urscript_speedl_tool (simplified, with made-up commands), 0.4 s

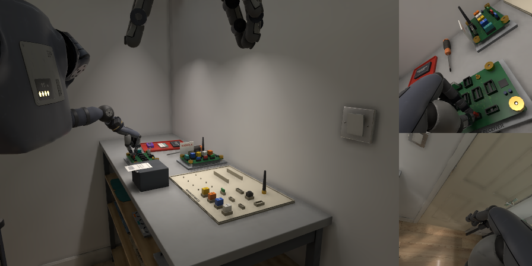R -10 -38 300, 0 100 0, 100 0 6, 96, tips 15 -12 123, 21 106 124, 4 106 125, -13 107 122, -28 104 102. L -301 357 1197, 3 100 2, -83 4 -56, 0, tips 15 -39 124, 17 -49 125, 7 -44 70, -10 -41 62, -22 -40 56. Base. Camera 414, 0 21 98, 100 0 0

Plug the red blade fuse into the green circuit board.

right: speedl(in_tool([0.000, 0.000, 0.000, 0.00, 0.00, 0.00]), a=5)
right: rq_move(0)
right: set_thumb([0.000, 0.000, 0.000])
right: set_index([0.000, 0.000, 0.000])
right: set_middle([0.000, 0.000, 0.000])
right: set_ring([0.000, 0.000, 0.000])
right: set_little([0.000, 0.000, 0.000])
left: speedl(in_tool([0.001, 0.005, 0.011, 0.00, 0.00, 0.00]), a=5)
left: rq_move(255)
left: set_thumb([0.000, 0.000, 0.000])
left: set_index([0.000, 0.000, 0.000])
left: set_middle([0.000, 0.000, 0.000])
left: set_ring([0.000, 0.000, 0.000])
left: set_little([0.000, 0.000, 0.000])
set_base([0.000, 0.000, 0.000])
